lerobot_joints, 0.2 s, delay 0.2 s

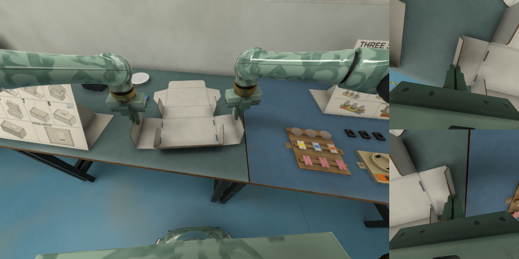R joints 108 36 -105 95 122 -100 89, 537 -199 75, -1 -9 -100, -1 -100 9, 2. L joints 115 36 -116 97 122 -89 84, 535 203 74, 1 8 -100, 0 -100 -8, 2. Torso joints 243. Base. Camera 182 -4 469, 60 -4 -80, -6 -100 0
{"right_j1.pos": 107.7, "right_j2.pos": 36.1, "right_j3.pos": -105.0, "right_j4.pos": 94.6, "right_j5.pos": 122.3, "right_j6.pos": -99.8, "right_j7.pos": 89.0, "right_grip.pos": 2, "left_j1.pos": 115.2, "left_j2.pos": 35.6, "left_j3.pos": -115.6, "left_j4.pos": 96.6, "left_j5.pos": 122.5, "left_j6.pos": -89.1, "left_j7.pos": 84.0, "left_grip.pos": 2, "t1.pos": 243.0, "forward.pos": 0.0, "left.pos": 0.0, "turn_left.pos": 0.0}

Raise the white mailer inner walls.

{"right_j1.pos": 114.7, "right_j2.pos": 25.2, "right_j3.pos": -109.8, "right_j4.pos": 90.9, "right_j5.pos": 130.1, "right_j6.pos": -109.0, "right_j7.pos": 98.1, "right_grip.pos": 0, "left_j1.pos": 121.4, "left_j2.pos": 24.4, "left_j3.pos": -119.1, "left_j4.pos": 93.4, "left_j5.pos": 130.4, "left_j6.pos": -98.4, "left_j7.pos": 93.1, "left_grip.pos": 0, "t1.pos": 243.0, "forward.pos": 0.1, "left.pos": 0.0, "turn_left.pos": 0.0}
